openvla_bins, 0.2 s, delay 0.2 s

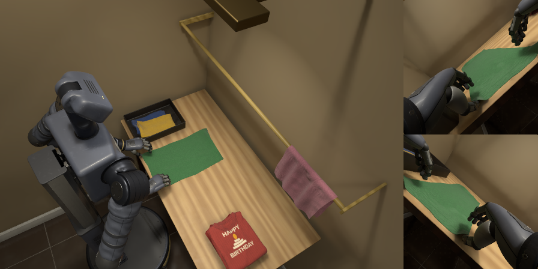R -210 255 1558, 27 29 92, 66 -75 4, 38, tips 15 21 124, 21 73 126, 4 73 125, -13 73 122, -28 76 109. L -313 104 1662, 39 45 80, -89 42 19, 38, tips 15 -21 124, 21 -73 125, 4 -73 125, -12 -74 121, -28 -76 110. Base. Camera 2248, 4 -59 -81

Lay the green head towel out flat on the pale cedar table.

127 126 122 128 128 128 106 128 128 128 128 128 128 128 128 128 128 128 128 128 128 128 126 125 123 128 128 128 104 128 128 128 128 128 128 128 128 128 128 128 128 128 128 128 128 128 128
